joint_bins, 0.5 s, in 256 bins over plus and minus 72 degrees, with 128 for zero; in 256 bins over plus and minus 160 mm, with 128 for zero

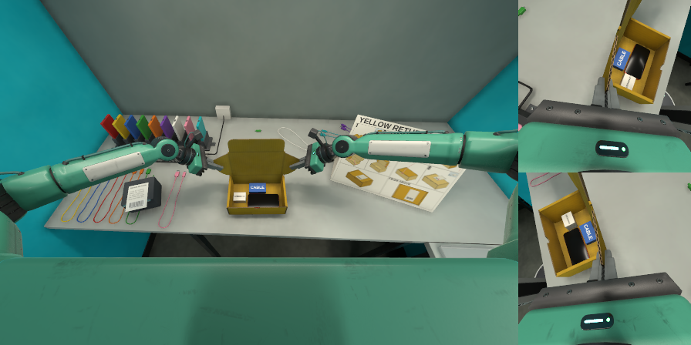R joints 83 50 -114 103 112 -24 -44, 566 -135 145, 16 68 -71, 97 -25 -3, 2. L joints 57 55 -81 104 95 -39 -38, 561 158 144, 18 -68 -71, -96 -28 3, 2. Torso joints 772. Base. Head 0 55. Camera 126 0 732, 57 0 -82, 0 -100 0

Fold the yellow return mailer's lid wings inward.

136 127 115 141 49 141 226 1 128 131 124 140 88 136 181 0 128 128 128 128 128 128
